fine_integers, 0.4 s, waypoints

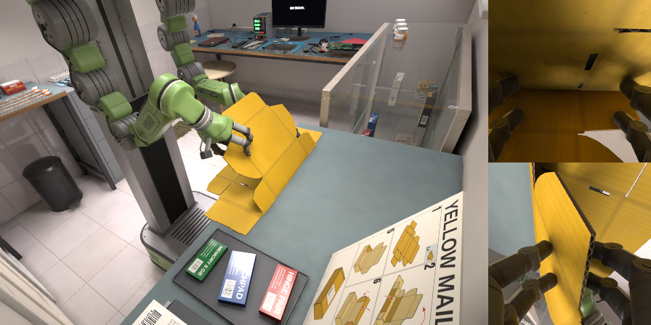R 517 -98 124, 24 54 -81, -90 -18 -39, 28, tips 19 -23 147, 18 20 146, -18 20 146, -18 -21 146. L 569 90 30, 82 -1 -57, 1 100 0, 96, tips 19 56 146, 18 -56 146, -18 -55 147, -18 55 147. Base. Camera 895 -583 544, -48 63 -61, 83 54 -10
51694,-9848,12408,-20308,14925,1752,2754,1855,-2336,14666,1842,2018,14597,-1842,2020,14598,-1842,-2083,14615,56877,9036,2957,143,21805,-90,9612,1867,5599,14641,1842,-5613,14607,-1842,-5542,14675,-1842,5518,14679,0,0,0

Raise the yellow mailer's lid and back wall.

53344,-9837,13037,-19874,15302,2650,2682,1855,-2256,14650,1842,1980,14605,-1842,1981,14606,-1842,-2083,14715,56529,9064,1644,141,22012,-46,9443,2050,5113,14658,1842,-5886,14586,-1842,-5578,14671,-1842,5554,14675,-11,-6,0
